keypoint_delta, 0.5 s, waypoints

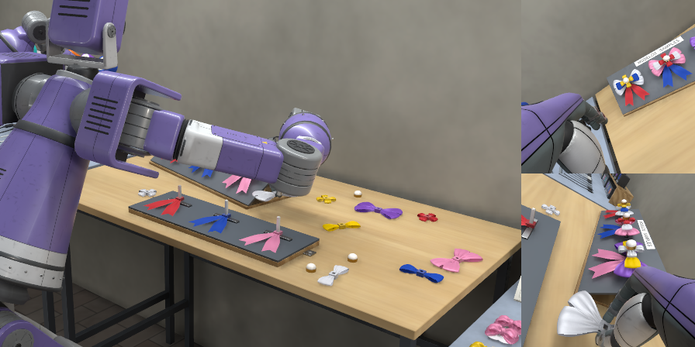R 58 624 1731, 1 100 -1, -41 1 91, 4, tips 15 34 125, 15 62 126, 6 43 73, -10 40 64. L -485 440 1931, 0 100 0, -62 0 -79, 96, tips 15 12 123, 21 -106 124, 4 -106 125, -13 -107 122. Base. Camera 690, 1 32 95, 100 -3 0

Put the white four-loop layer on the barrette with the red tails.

R367471513483500503510499498t500502500i500498500m500500500r500500501 L500500500
